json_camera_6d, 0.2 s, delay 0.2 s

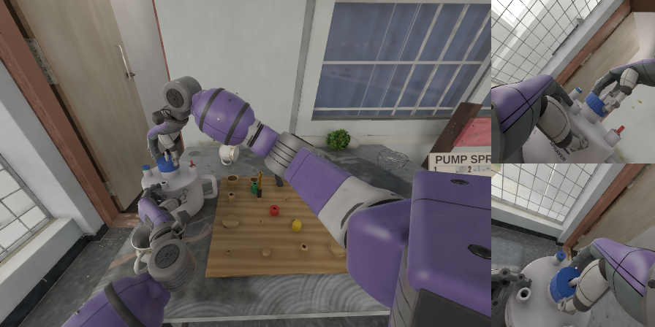R -245 -12 520, 0 86 51, -90 -22 38, 55, tips 17 8 125, 24 78 125, 6 79 125, -10 43 56. L -216 75 481, 8 -39 92, 98 22 1, 41, tips 15 -8 125, 15 -85 125, 6 -44 75, -10 -40 66. Base. Head -48 31. Camera 442, 0 -86 -51
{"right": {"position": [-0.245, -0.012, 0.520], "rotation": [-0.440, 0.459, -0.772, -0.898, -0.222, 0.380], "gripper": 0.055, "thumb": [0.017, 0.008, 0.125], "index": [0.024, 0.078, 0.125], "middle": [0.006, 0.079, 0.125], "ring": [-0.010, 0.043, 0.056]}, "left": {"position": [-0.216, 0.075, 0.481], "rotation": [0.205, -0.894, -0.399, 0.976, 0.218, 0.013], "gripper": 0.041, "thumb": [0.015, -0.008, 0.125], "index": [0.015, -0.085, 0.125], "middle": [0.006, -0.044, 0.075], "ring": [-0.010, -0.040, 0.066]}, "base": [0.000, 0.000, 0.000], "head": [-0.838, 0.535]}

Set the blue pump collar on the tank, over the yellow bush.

{"right": {"position": [-0.245, -0.006, 0.524], "rotation": [-0.440, 0.459, -0.772, -0.898, -0.222, 0.380], "gripper": 0.040, "thumb": [0.017, 0.034, 0.121], "index": [0.023, 0.066, 0.124], "middle": [0.006, 0.068, 0.123], "ring": [-0.010, 0.043, 0.056]}, "left": {"position": [-0.216, 0.076, 0.481], "rotation": [0.200, -0.896, -0.397, 0.977, 0.213, 0.010], "gripper": 0.040, "thumb": [0.015, -0.008, 0.125], "index": [0.013, -0.084, 0.125], "middle": [0.006, -0.044, 0.075], "ring": [-0.010, -0.040, 0.066]}, "base": [0.000, 0.000, 0.000], "head": [-0.836, 0.535]}
